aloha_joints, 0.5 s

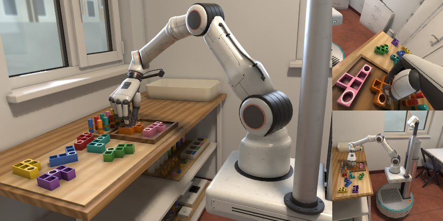R joints 23 34 82 6 97 -152, 614 -101 50, 1 1 -100, 3 100 1, 0, tips 22 53 176, 24 79 178, 9 64 89, -14 61 80, -31 59 72. Torso joints 355. Base. Camera -63 840 426, 46 -85 -27, -89 -46 -5
[0.397, 0.596, 1.433, 0.105, 1.694, -2.650, 0.00, 0.022, 0.053, 0.176, 0.024, 0.079, 0.178, 0.009, 0.064, 0.089, -0.014, 0.061, 0.080, -0.031, 0.059, 0.072, 0.355, 0.000, 0.000, 0.000]

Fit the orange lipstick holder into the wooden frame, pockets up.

[0.396, 0.588, 1.429, 0.099, 1.705, -2.647, 0.00, 0.022, 0.051, 0.176, 0.023, 0.080, 0.179, 0.009, 0.064, 0.089, -0.014, 0.061, 0.079, -0.030, 0.059, 0.073, 0.355, 0.000, 0.000, 0.000]
